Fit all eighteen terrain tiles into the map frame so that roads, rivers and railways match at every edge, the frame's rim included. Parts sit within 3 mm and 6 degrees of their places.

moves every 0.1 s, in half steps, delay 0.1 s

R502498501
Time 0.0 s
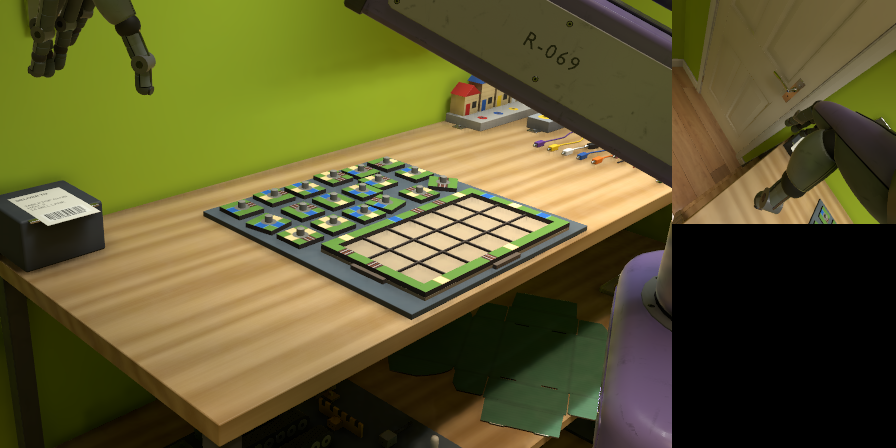C524 R443550440500600500406500534093t515490622i521603619m504605623r487605619l472601598e493510428

Rm500499500
Ri498500500m500485501r500493502l500498501
Ri496500500m500461494r500464501l501481507
Ri495500500m501442477r501441485l504457503
Rm502447465r503438464l509439482
Rm502468470r505460461l509450468
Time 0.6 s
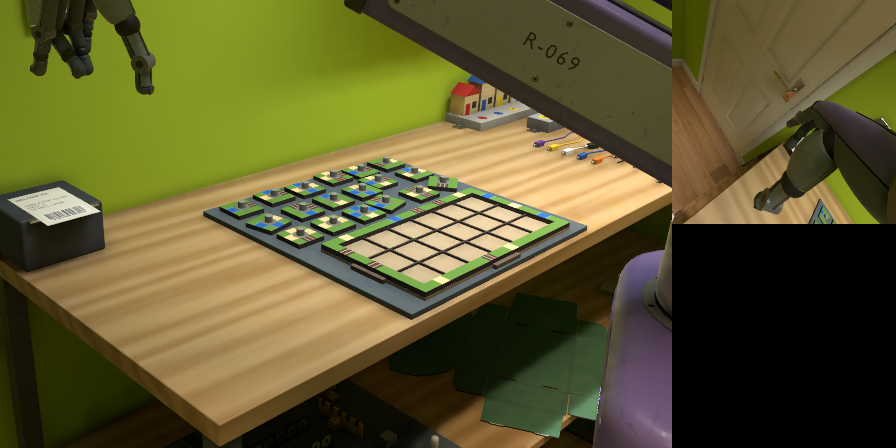C524 R443550440500600500406500534071t515490622i517603619m505549605r488549609l475561603e493510428

Ri499500500m501488483r503483471
Rm501497493l503492483
Rr500498494l502498494
R503500503t500504500i500497501r500499497l501499497
R504502507500502500500t500508500i500494502
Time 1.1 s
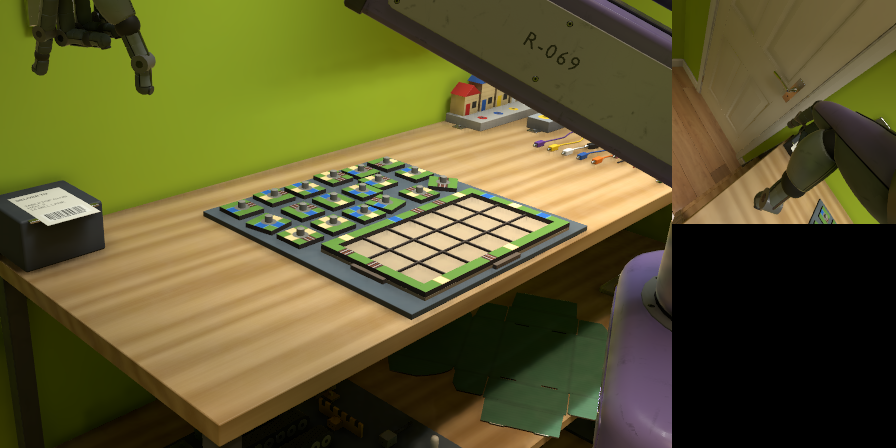C524 R444550440500600500406500534064t515491622i516603619m506537587r491531579l481532572e493510428

R509506519500510500500t500510500i499491503
R513514535500518500500t500511500i499490503
R521528556500526500500t500510496i499489497
R528540575500532500500t500512489i500489491
R535552589500536500500t500510487i501489485
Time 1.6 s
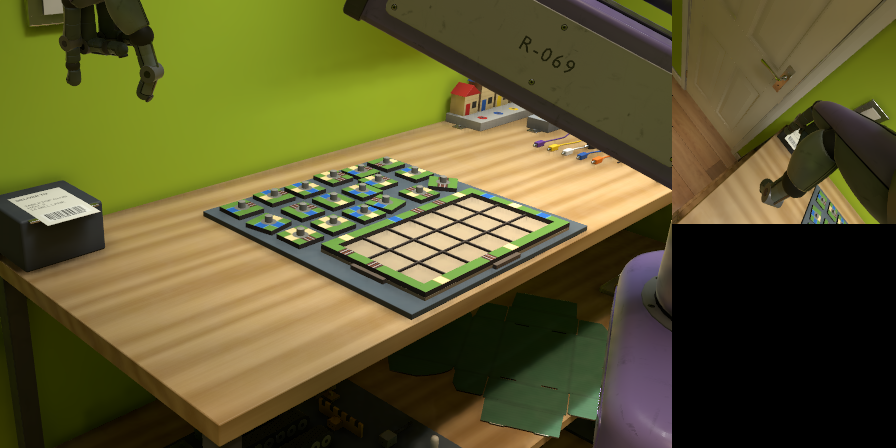C524 R447555448500600500412500547042t515505620i515589621m506537587r491531578l481532571e495513431

R535560593500538500500t501509488i502490486
R537568596502538501500t501508492i502490491
R536572598502538501500t501509495i501490497
R537574596502538501500t501510496
R536576598502540499500t500504498i500495500
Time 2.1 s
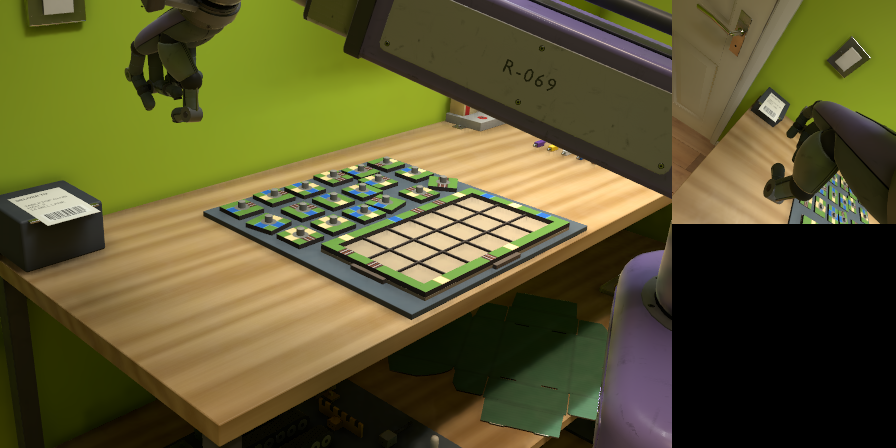C524 R456573474500600499434500575017t517522605i517572606m506536587r491531578l481532571e499529446

R536574598502540499500t501504499i501496500
R538574600500540500500t501503500
R538574600502538501500t500505499i501494497m500499499r500500498l501500498
R536574598502538499500t500499500i500499500m499500500r500500499l501500500
R535574595502538499500t500501500
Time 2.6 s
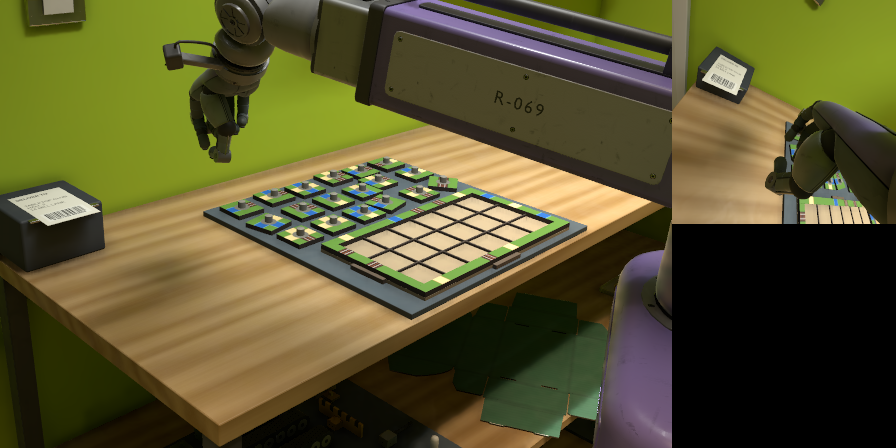C524 R464590496500600499459500591009t517527604i518566604m507536586r491531578l481532570e500541458

R536574598500540500500m500500501
R536572598502538501500
R536572598502538499500
R535572595502538499500
R532566590500538500500
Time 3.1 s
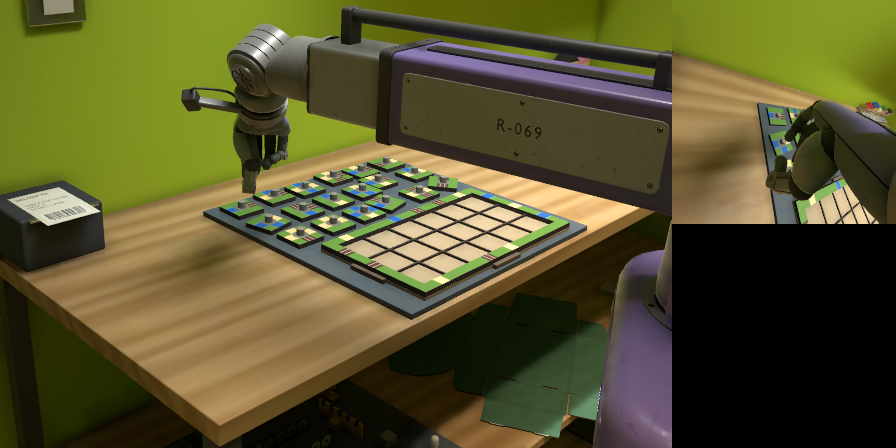C524 R473609521500600499492501600009t517528604i518567605m506536587r491531578l482532571e499557475

R529556579500536500500
R523548563502530499500
R517536542502522499500
R510526524
R504514509500506500500
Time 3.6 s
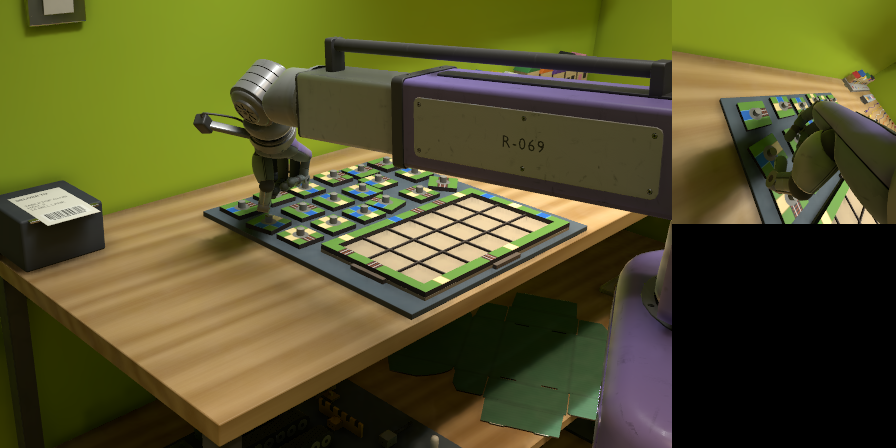C524 R479622537500600500517500599009t517528604i518567605m506536587r491531578l482532571e496568491

R501506502
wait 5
R502498499
hold
hold
hold
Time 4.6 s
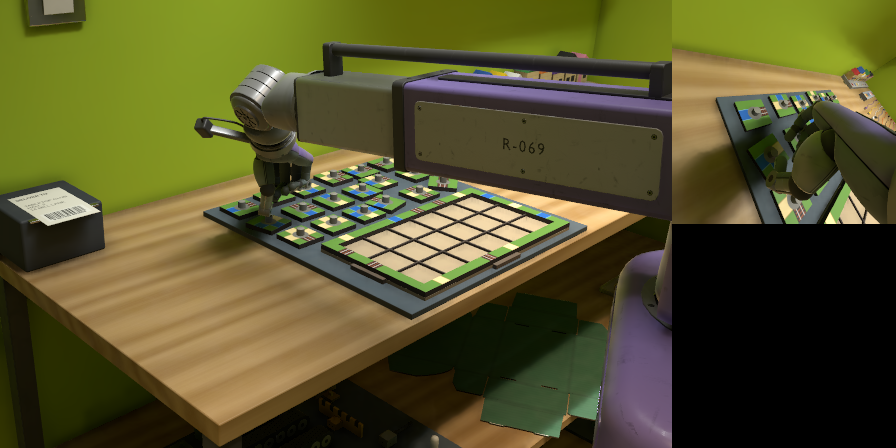C524 R480624537500600500519500598009t517528604i518567605m506536587r491531578l482532571e496570492

R497498497
R493498494
R492498493
R493500494
R497506495
R499514498
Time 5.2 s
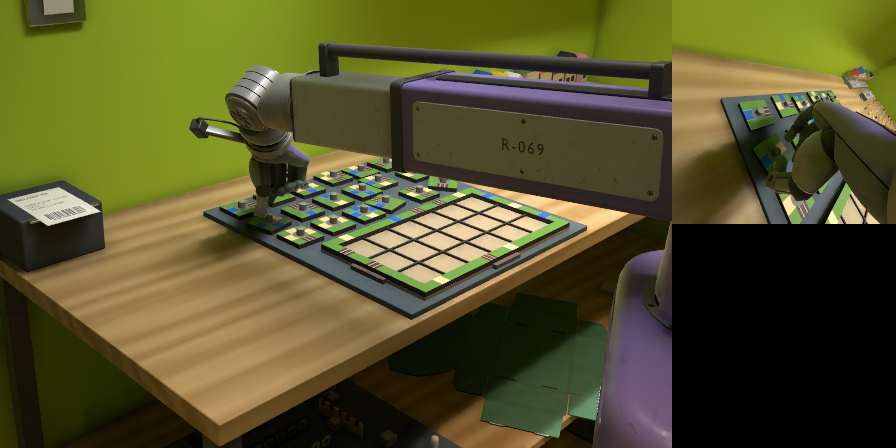C524 R478624536500600500519500598009t517528604i518567605m506536587r491531578l482532571e494571491

R500516500
R500516500
R502512501
R502508499
R502504499
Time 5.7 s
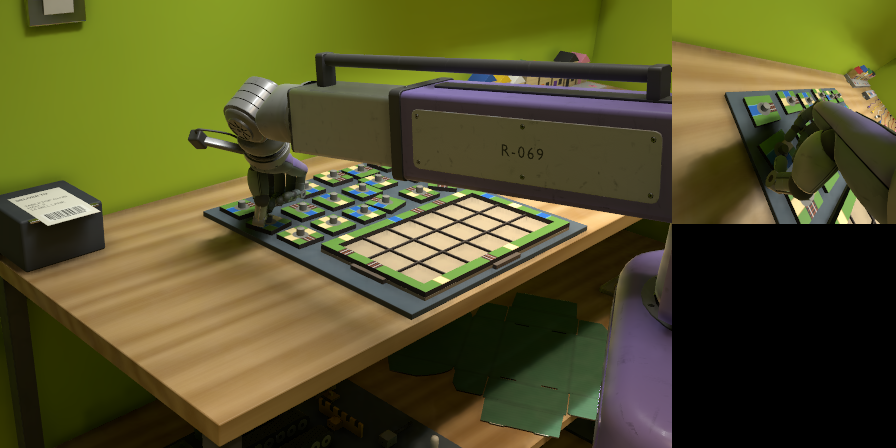C524 R478627536500600500519500598009t517528604i518567605m506536587r491531578l482532571e494574491

R502502501
hold
R500500500
R501500498
hold
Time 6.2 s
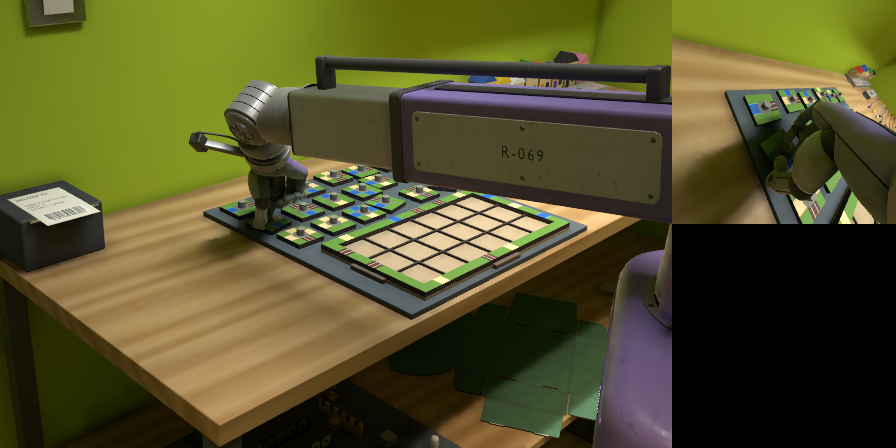C524 R478628536500600500519500598009t517528604i518567605m506536587r491531578l482532571e494574491

hold
R502500501
R502504501
hold
hold
hold
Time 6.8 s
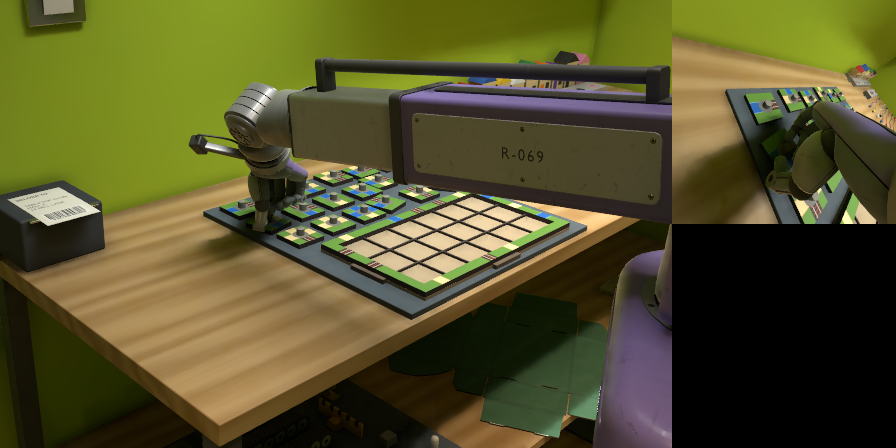C524 R478629536500600500519500598009t517528604i518567605m506536587r491531578l482532571e494575491

R501502498
R501504498
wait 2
R505502504t500503500i500497500
R509502505t500505500i500495500
R507500504
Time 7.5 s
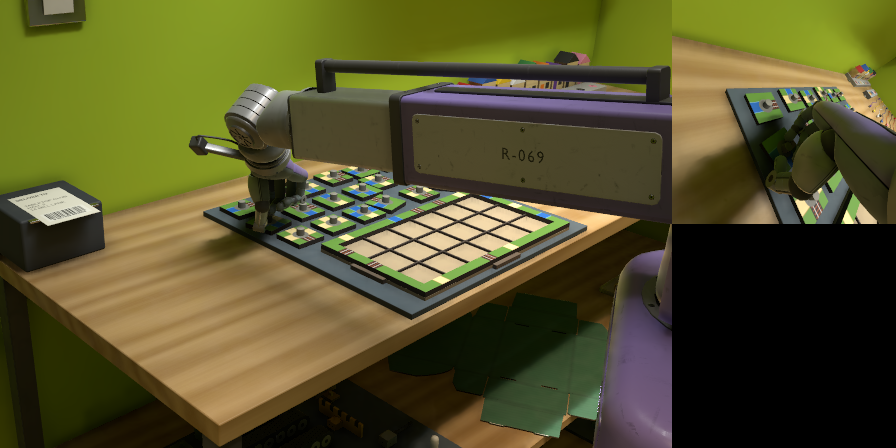C524 R478629536500600500519500598008t517528604i518567605m506536587r491531578l482532571e494575491

R504496501i500496500
Rt500502500i501496499
R500500500t500502500i501495499
Rt500503500i501495499
Rt500503500i500496499
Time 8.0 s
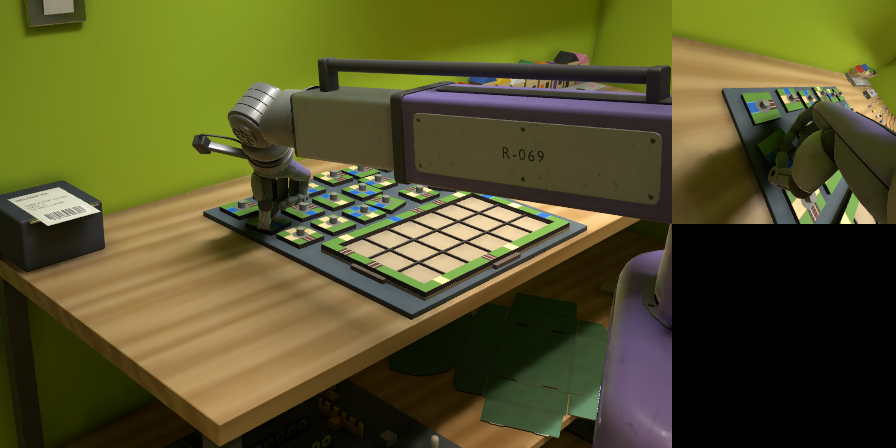C524 R479629537500600500519500598000t517533604i519560604m506536587r491531578l482532571e495575492

Rt500500499i500499499m500500499l501500500
Rt500501499i500498499m500499497r500499497l501500497
Rm500498496r500499496
R502496499t501503499i501497499m500498496r500499496l502499496
R502490499m500499496r500499496l501499496
R502482501
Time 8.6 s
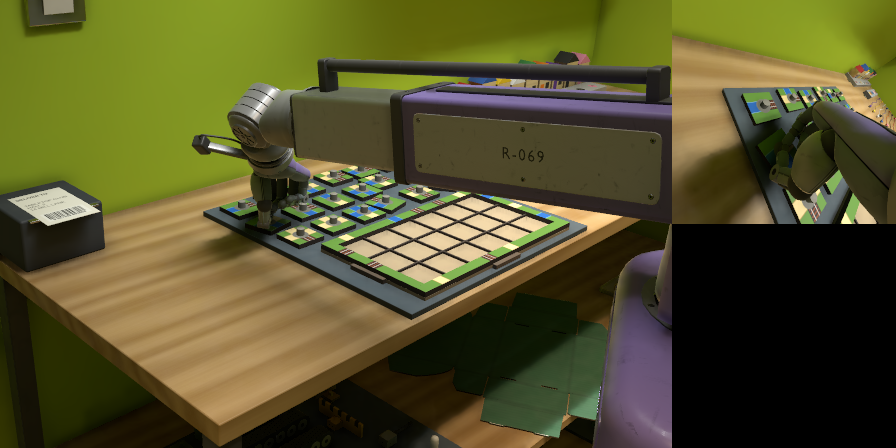C524 R479629537500600500519500598000t518535604i519558604m506534582r492530574l482531566e495575492

R502472501t500501499i500497498m500500497r500499496l501500498
R506466502500498500500
R523466507500490500500
R544470515500478500500
R576480526500464500500
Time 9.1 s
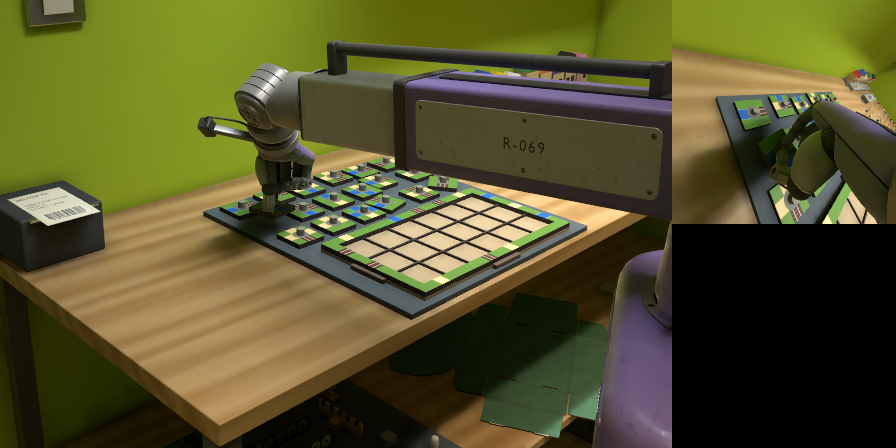C524 R483622538500600500512500599000t518535604i519558604m507534580r492529571l483531564e501569493

R599490533502452501500
R616498540502446501500
R619498541500444500500
R621498543500442500500
R623498542500442500500
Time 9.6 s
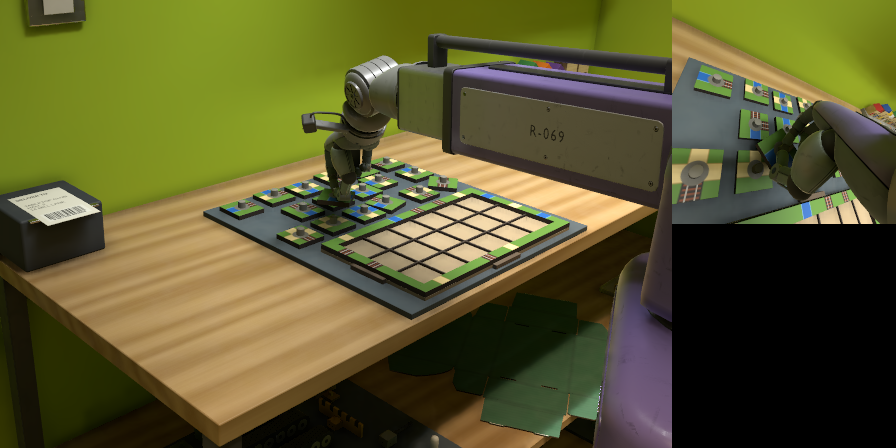C524 R510621548500600499467501594000t518535604i519558604m507534580r492529571l483531564e535568501

R623500542502442501500
R621500541500440500500
R619498543500440500500
R619498543500440500500
R616502540502444501500
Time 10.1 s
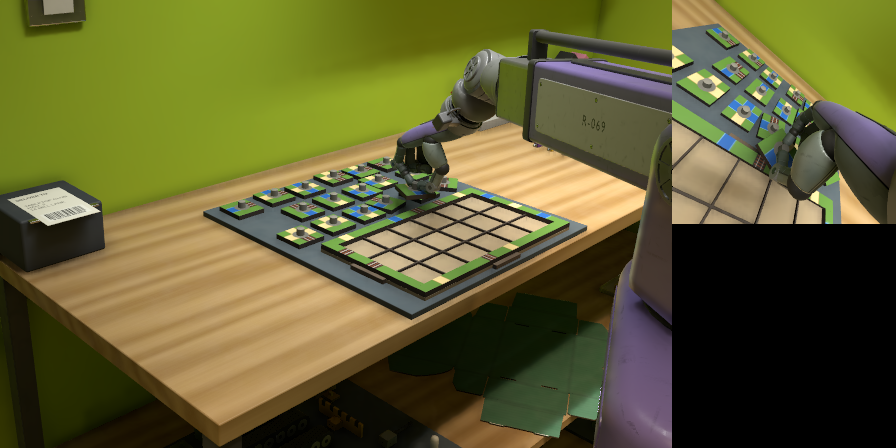C524 R541621558500600499425500566000t518535604i519558604m507534580r492529571l483531564e569568519

R608506537501446498500
R587510529501456498500
R562514522501468498500
R533516509500484500500
R512514503
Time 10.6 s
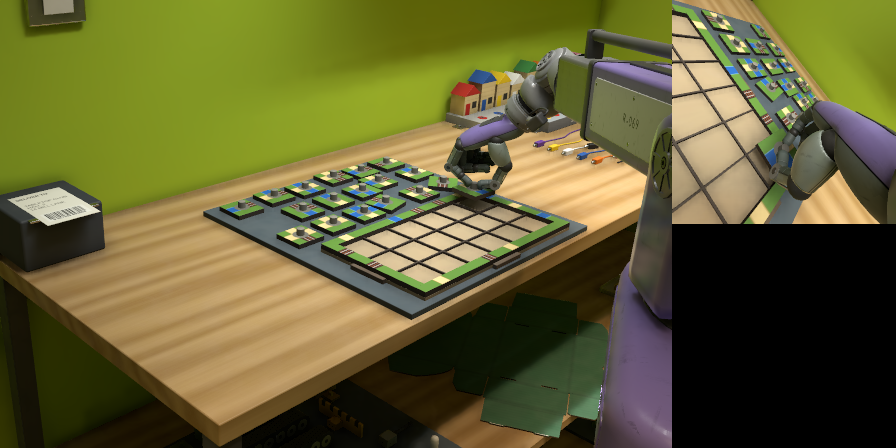C524 R561624565499600500407499537000t518535604i519558604m507534580r492529571l483531564e588571533

R502508501499498498500
hold
R499498498
hold
hold
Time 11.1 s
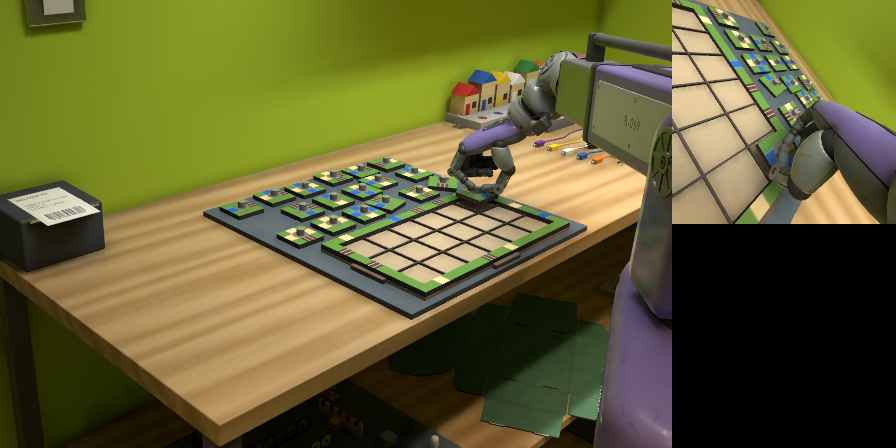C524 R561625565500600500407500537000t518535604i519558604m507534580r492529571l483531564e588571534

hold
hold
R498498499
hold
hold
R499500498
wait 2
R499498496499496498500
R500500494497494497500
R499504496
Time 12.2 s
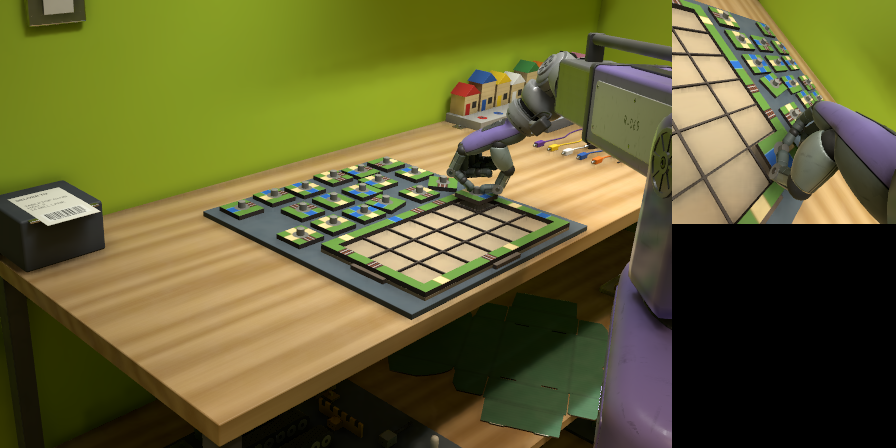C524 R561625565501600499407501536000t518535604i519558604m507534580r492529571l483531564e588571534

R499510498501498498500
R499512498
R501512498
R500510500
R500510500
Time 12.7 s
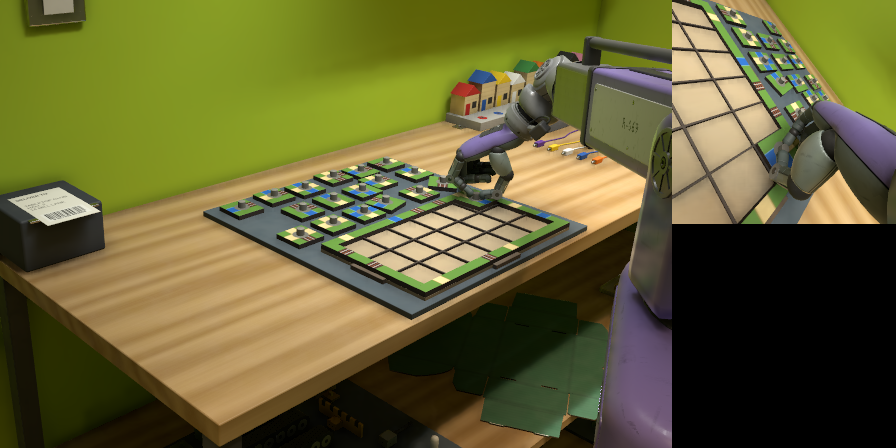C524 R561628564502600499406502534000t518535604i519558604m507534580r492529571l483531564e587574534

hold
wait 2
R501500498i500498500m500500499
R501498498t500500501i500500501m500500501r500500499l500500499
Rt500499500i500501500m500500501r500500499l500500499
R499498498m500500501r500500501l500500501
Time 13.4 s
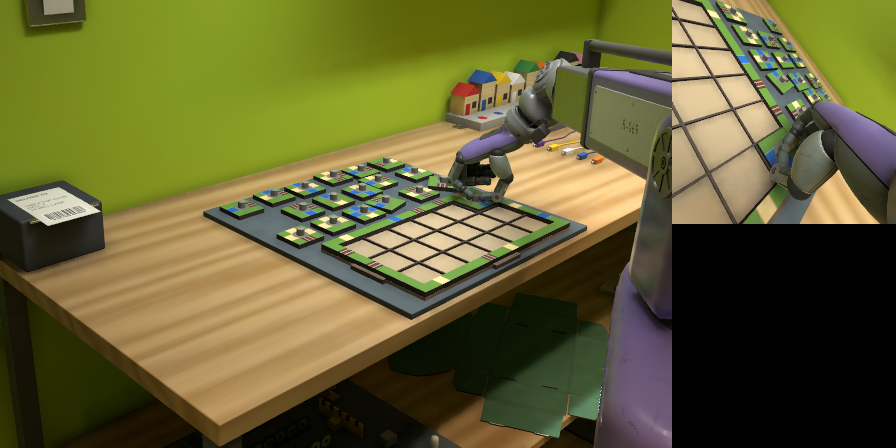C524 R561628564502600499406502534000t518535604i519559604m507534580r492529571l482531563e587574534

R499492498t500498499i500501499r500500501l500500501
R500484500t500498500i500501500m500500499
R500476500t500494501i499505501m500500499
R497474503500502500500t500492502i499508502m500501503r500501503l500501502
R485478516499508502500t500495501m500501505
